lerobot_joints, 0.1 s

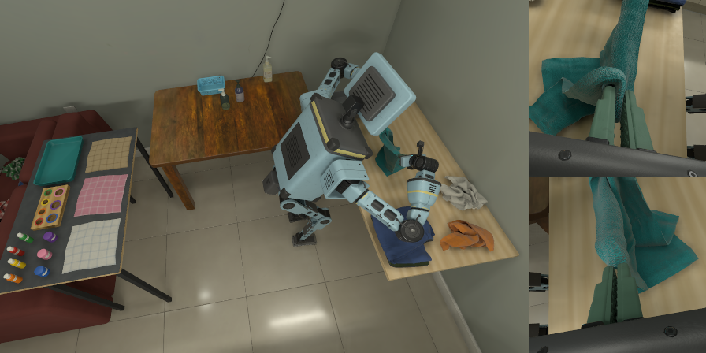R joints 100 55 -55 124 110 -67 155, 424 -110 1032, 2 75 -66, 100 -1 2, 3. L joints 130 59 -90 123 124 -52 146, 425 108 1028, 0 -74 -67, -100 0 0, 8. Torso joints 374. Base. Camera -370 -883 2207, 5 55 -83, 99 -15 -4
{"right_j1.pos": 100.4, "right_j2.pos": 55.2, "right_j3.pos": -54.6, "right_j4.pos": 123.5, "right_j5.pos": 110.4, "right_j6.pos": -67.3, "right_j7.pos": 155.3, "right_grip.pos": 2, "left_j1.pos": 129.6, "left_j2.pos": 59.3, "left_j3.pos": -90.2, "left_j4.pos": 122.5, "left_j5.pos": 123.7, "left_j6.pos": -52.3, "left_j7.pos": 145.8, "left_grip.pos": 7, "t1.pos": 374.2, "forward.pos": 0.0, "left.pos": 0.0, "turn_left.pos": 0.0}

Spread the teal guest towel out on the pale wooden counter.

{"right_j1.pos": 97.2, "right_j2.pos": 56.9, "right_j3.pos": -55.5, "right_j4.pos": 126.2, "right_j5.pos": 108.2, "right_j6.pos": -64.8, "right_j7.pos": 154.7, "right_grip.pos": 0, "left_j1.pos": 127.3, "left_j2.pos": 60.7, "left_j3.pos": -91.4, "left_j4.pos": 125.4, "left_j5.pos": 120.8, "left_j6.pos": -49.9, "left_j7.pos": 146.1, "left_grip.pos": 6, "t1.pos": 374.3, "forward.pos": -0.1, "left.pos": 0.0, "turn_left.pos": 0.0}
